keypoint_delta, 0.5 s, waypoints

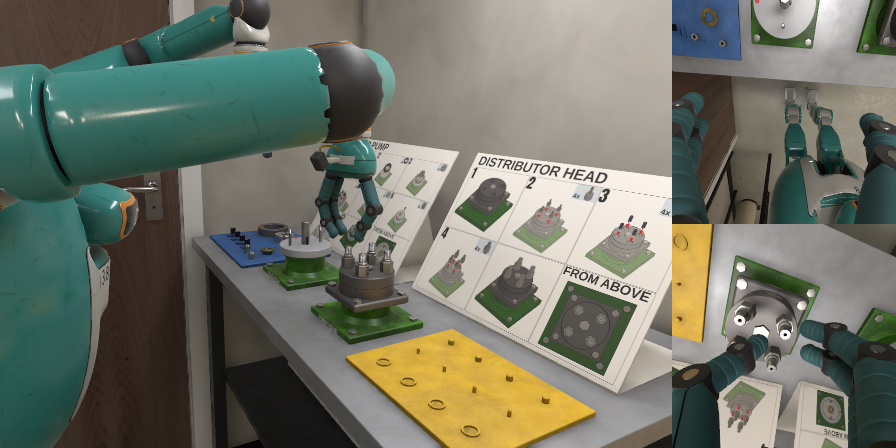R 24 200 791, -1 100 1, -77 -1 64, 27, tips 0 -22 145, 12 21 146, -12 22 146. L -155 81 942, 0 100 0, 49 0 -87, 126, tips 0 75 145, 12 -74 147, -12 -74 147. Base. Camera 355, 1 23 97, 100 -2 0

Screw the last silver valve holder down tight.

R445425468503500497496500503t500500500i500500501m500500500 L500500500500500500500501500 B499500500
